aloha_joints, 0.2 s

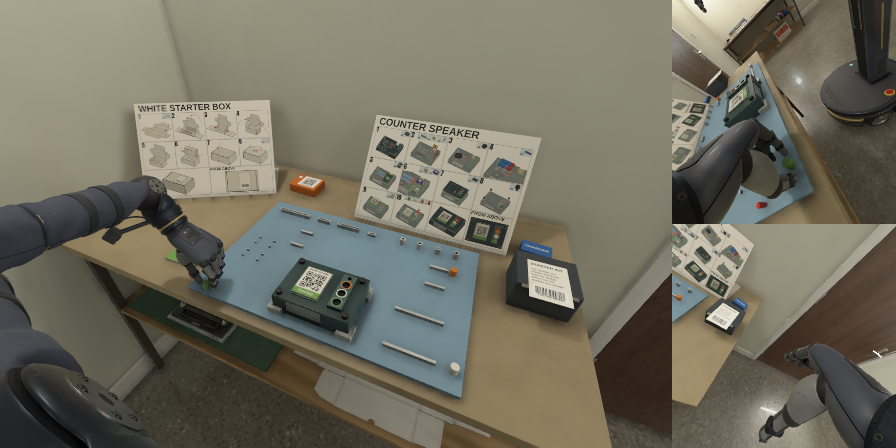R joints -11 130 22 114 104 -52 43, 500 -304 312, 0 0 -100, 100 0 0, 96, tips 15 -12 123, 21 106 124, 4 106 125, -13 107 122, -28 104 102. L joints 12 87 -28 73 129 -82 -106, 372 555 32, 0 0 -100, -15 99 0, 14, tips 15 -26 124, 15 -67 126, 6 -44 74, -10 -40 66, -22 -39 60. Torso joints 633. Base. Head 33 37. Camera 123 47 559, 67 43 -60, 54 -84 0
[0.202, 1.526, -0.487, 1.267, 2.258, -1.427, -1.855, 0.14, 0.015, -0.026, 0.124, 0.015, -0.067, 0.126, 0.006, -0.044, 0.074, -0.010, -0.040, 0.066, -0.022, -0.039, 0.060, -0.189, 2.261, 0.391, 1.996, 1.813, -0.902, 0.758, 1.00, 0.015, -0.012, 0.123, 0.021, 0.106, 0.124, 0.004, 0.106, 0.125, -0.013, 0.107, 0.122, -0.028, 0.104, 0.102, 0.633, 0.000, 0.000, 0.000, 0.575, 0.645]

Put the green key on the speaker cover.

[0.202, 1.527, -0.487, 1.267, 2.257, -1.427, -1.854, 0.09, 0.015, -0.031, 0.124, 0.015, -0.062, 0.126, 0.006, -0.043, 0.074, -0.010, -0.040, 0.066, -0.022, -0.039, 0.060, -0.189, 2.261, 0.391, 1.996, 1.813, -0.902, 0.758, 1.00, 0.015, -0.012, 0.123, 0.021, 0.106, 0.124, 0.004, 0.106, 0.125, -0.013, 0.107, 0.122, -0.028, 0.104, 0.102, 0.633, 0.000, 0.000, 0.000, 0.573, 0.645]
